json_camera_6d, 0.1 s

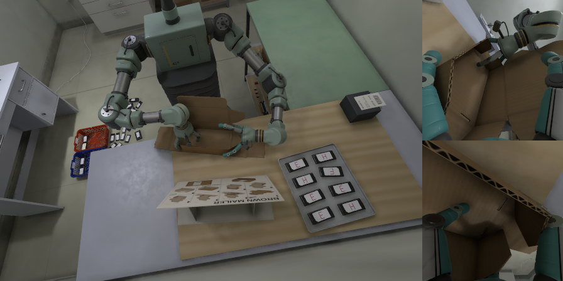R -127 -11 1041, 5 41 91, -99 -12 11, 107, tips 0 -54 147, 53 35 147, -56 35 148. L 60 -26 948, -96 -3 28, -24 -43 -87, 142, tips 0 93 139, 84 -48 138, -83 -47 138. Base. Camera 1785, -13 -42 -90
{"right": {"position": [-0.127, -0.011, 1.041], "rotation": [-0.152, 0.904, -0.399, -0.987, -0.119, 0.107], "gripper": 0.107, "thumb": [0.000, -0.054, 0.147], "index": [0.053, 0.035, 0.147], "middle": [-0.056, 0.035, 0.148]}, "left": {"position": [0.060, -0.026, 0.948], "rotation": [-0.143, 0.905, -0.401, -0.237, -0.425, -0.873], "gripper": 0.142, "thumb": [0.000, 0.093, 0.139], "index": [0.084, -0.048, 0.138], "middle": [-0.083, -0.047, 0.138]}, "base": [0.000, 0.000, 0.000]}

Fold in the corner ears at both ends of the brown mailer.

{"right": {"position": [-0.122, -0.009, 1.048], "rotation": [-0.139, 0.905, -0.402, -0.990, -0.127, 0.057], "gripper": 0.107, "thumb": [0.000, -0.060, 0.147], "index": [0.052, 0.030, 0.149], "middle": [-0.056, 0.033, 0.149]}, "left": {"position": [0.054, -0.025, 0.948], "rotation": [-0.138, 0.904, -0.405, -0.213, -0.426, -0.879], "gripper": 0.142, "thumb": [0.000, 0.095, 0.138], "index": [0.075, -0.046, 0.143], "middle": [-0.068, -0.041, 0.147]}, "base": [0.000, 0.000, 0.000]}
